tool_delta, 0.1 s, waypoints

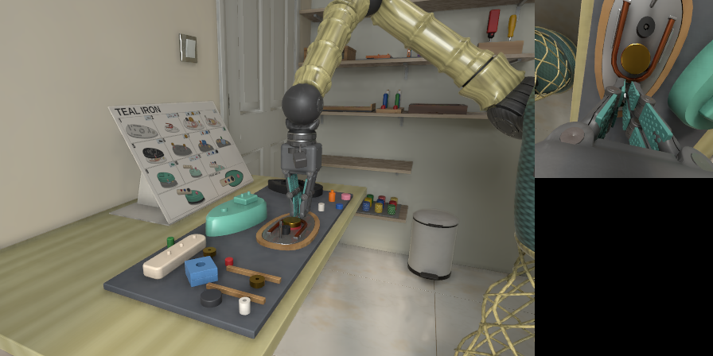R 75 259 731, 0 100 0, -91 0 42, 9. Camera 306, 0 25 97, 100 0 0

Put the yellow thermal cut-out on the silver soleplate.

R500500500500500500505
